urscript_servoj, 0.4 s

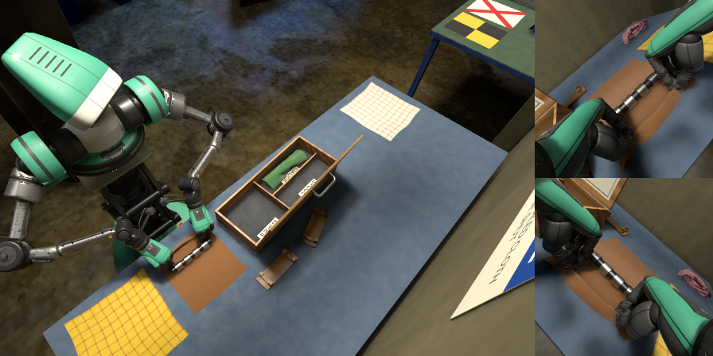R joints 61 51 -74 122 33 -63 61, 467 -78 835, 1 10 -99, 96 27 4, 0, tips 15 36 123, 21 47 125, 4 47 125, -13 47 121, -28 49 109. L joints 51 46 -64 120 32 -67 55, 467 62 833, 0 -11 -99, -96 28 -3, 0, tips 16 -36 122, 21 -47 125, 6 -45 123, -12 -43 119, -27 -49 109. Torso joints 237. Base. Camera 1047 -174 2069, -39 41 -82, 70 71 2
servoj([1.0584, 0.8953, -1.2951, 2.1228, 0.5835, -1.1024, 1.0605]) # right
rq_move(255) # right
set_thumb([0.015, 0.036, 0.123]) # right
set_index([0.021, 0.047, 0.125]) # right
set_middle([0.004, 0.047, 0.125]) # right
set_ring([-0.013, 0.047, 0.121]) # right
set_little([-0.028, 0.049, 0.109]) # right
servoj([0.8895, 0.8019, -1.1130, 2.0978, 0.5561, -1.1766, 0.9540]) # left
rq_move(255) # left
set_thumb([0.016, -0.036, 0.122]) # left
set_index([0.021, -0.047, 0.125]) # left
set_middle([0.006, -0.045, 0.123]) # left
set_ring([-0.012, -0.043, 0.119]) # left
set_little([-0.027, -0.049, 0.109]) # left
set_torso([0.237])
set_base([0.000, 0.000, 0.0000])

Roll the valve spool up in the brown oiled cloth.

servoj([1.0570, 0.9004, -1.2947, 2.1270, 0.5897, -1.1047, 1.0615]) # right
set_thumb([0.020, 0.071, 0.105]) # right
set_index([0.018, 0.026, 0.114]) # right
set_middle([0.005, 0.037, 0.119]) # right
servoj([0.8942, 0.7983, -1.1145, 2.0981, 0.5547, -1.1890, 0.9526]) # left
set_thumb([0.020, -0.070, 0.106]) # left
set_index([0.018, -0.026, 0.113]) # left
set_middle([0.005, -0.037, 0.120]) # left
set_ring([-0.012, -0.042, 0.119]) # left
set_base([0.000, 0.000, 0.0001])
